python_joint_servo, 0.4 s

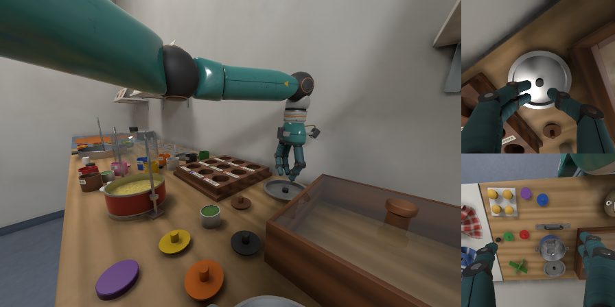R joints 99 99 -59 129 122 -101 -33, 289 -300 283, -1 0 -100, 0 100 0, 126, tips 0 -75 146, 12 74 147, -12 74 147. L joints 82 46 -64 60 -97 91 -95, 590 255 62, -2 1 -100, -56 -83 0, 24, tips 0 23 144, 12 -19 145, -12 -18 146. Torso joints 482. Base. Head 46 14. Camera 173 67 228, 68 70 -25, 72 -70 0
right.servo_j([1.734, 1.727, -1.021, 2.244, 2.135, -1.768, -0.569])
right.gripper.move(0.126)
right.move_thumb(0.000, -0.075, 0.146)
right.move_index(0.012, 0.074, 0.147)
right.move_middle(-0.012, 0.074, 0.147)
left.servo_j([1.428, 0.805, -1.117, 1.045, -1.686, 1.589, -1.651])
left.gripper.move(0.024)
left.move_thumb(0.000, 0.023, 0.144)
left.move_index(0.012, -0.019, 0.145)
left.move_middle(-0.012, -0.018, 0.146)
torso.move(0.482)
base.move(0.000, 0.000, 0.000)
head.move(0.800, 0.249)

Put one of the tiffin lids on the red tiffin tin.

left.servo_j([1.428, 0.806, -1.116, 1.047, -1.686, 1.588, -1.648])
left.gripper.move(0.027)
left.move_thumb(0.000, 0.022, 0.145)
left.move_index(0.012, -0.022, 0.147)
left.move_middle(-0.012, -0.022, 0.147)
head.move(0.798, 0.249)
